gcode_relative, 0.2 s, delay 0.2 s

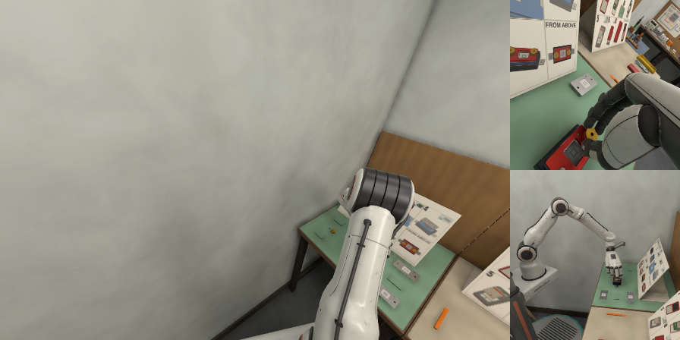R 409 -467 65, -2 -3 -100, -75 -66 4, 15, tips 21 47 176, 34 83 177, 9 84 177, -14 58 81, -31 58 74. Base. Camera 29 140 840, 82 -14 -56, -17 -99 0

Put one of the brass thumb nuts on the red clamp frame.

G91 G1 X0.3 Y-1.1 Z-0.1 A-0.1 B0.0 C-23.7 S0.2
M100 (thumb) 0.9 0.0 0.7
M100 (ring) 0.3 1.4 -0.8
